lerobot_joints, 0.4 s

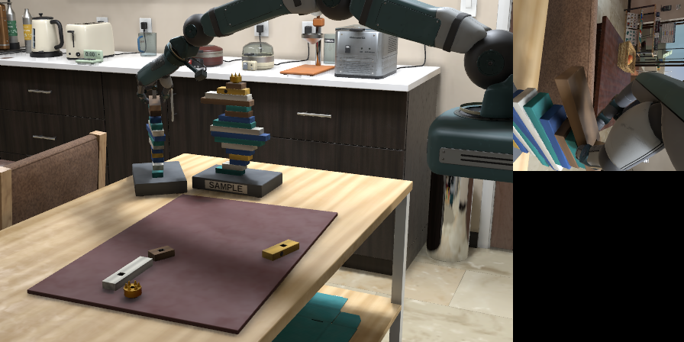R joints 2 64 45 22 -55, 882 -42 231, 36 -50 -79, 77 63 -5, 12, tips 16 27 124, 15 64 125, 7 45 63. Torso joints 688. Base. Camera -113 1377 526, 43 -86 -27, -90 -44 -1
{"j1.pos": 1.6, "j2.pos": 63.7, "j3.pos": 45.1, "j4.pos": 22.5, "j5.pos": -54.9, "grip.pos": 13, "thumb_x.pos": 16.0, "thumb_y.pos": 27.2, "thumb_z.pos": 124.1, "index_x.pos": 15.1, "index_y.pos": 64.2, "index_z.pos": 124.7, "middle_x.pos": 6.6, "middle_y.pos": 45.1, "middle_z.pos": 62.7, "t1.pos": 687.8, "forward.pos": 0.0, "left.pos": 0.0, "turn_left.pos": 0.0}

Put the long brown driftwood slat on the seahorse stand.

{"j1.pos": 1.6, "j2.pos": 63.7, "j3.pos": 45.2, "j4.pos": 22.5, "j5.pos": -54.8, "grip.pos": 19, "thumb_x.pos": 15.8, "thumb_y.pos": 22.2, "thumb_z.pos": 124.4, "index_x.pos": 15.0, "index_y.pos": 68.9, "index_z.pos": 125.0, "middle_x.pos": 6.6, "middle_y.pos": 45.2, "middle_z.pos": 62.7, "t1.pos": 687.6, "forward.pos": -0.1, "left.pos": 0.0, "turn_left.pos": 0.0}
